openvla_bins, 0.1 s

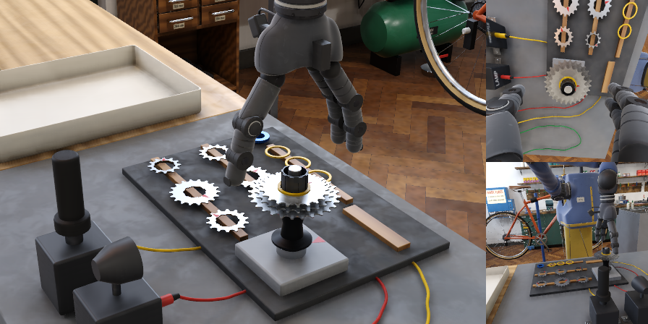R 64 -15 974, 0 88 47, 82 -27 50, 152, tips 0 -89 177, 15 85 179, -15 85 179. Camera 630, 1 -88 -47

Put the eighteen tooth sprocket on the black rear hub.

128 128 128 128 128 128 254 128 128 128 128 128 128 128 128 128
